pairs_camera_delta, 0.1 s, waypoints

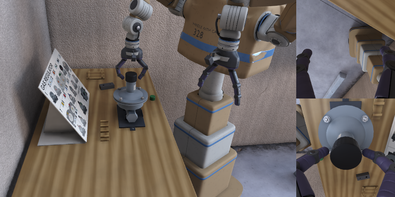R -76 -93 1185, -5 87 50, -99 1 -12, 60, tips 0 -38 138, 0 38 139. L 227 -22 858, -5 87 50, -63 -41 66, 126, tips 0 75 146, 0 -74 147. Base. Camera 714, 5 -87 -49

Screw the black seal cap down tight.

R: position x=+0 y=+0 z=+0 rotation rx=+0.0 ry=+0.3 rz=+0.1 grip=-1 thumb thumb_x=+0 thumb_y=-1 thumb_z=+1 index index_x=+0 index_y=+0 index_z=+0 | L: position x=-1 y=+0 z=+0 rotation rx=-0.1 ry=+0.0 rz=+0.0 | base forward=+0 left=-1 turn_left=+0.1
